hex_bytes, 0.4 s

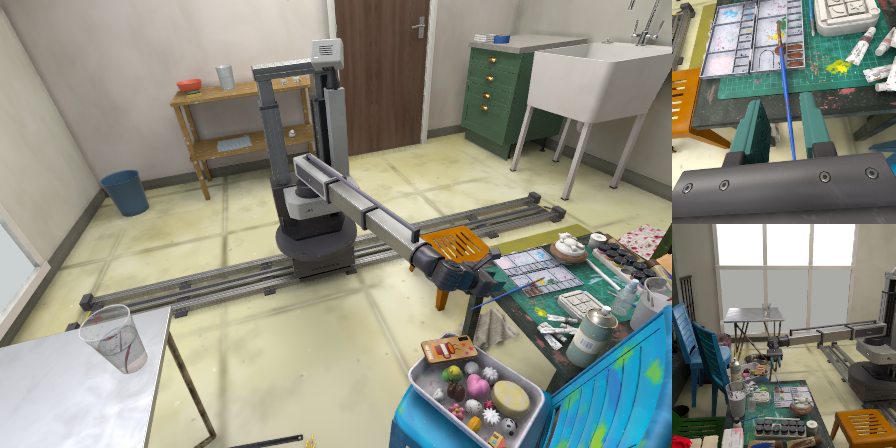R 405 705 694, 86 44 26, 30 -1 -96, 31. Base. Camera 797, -4 56 83, 100 8 0

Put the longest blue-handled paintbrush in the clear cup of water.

66B7FD8C77FF8467FFAC3800800800
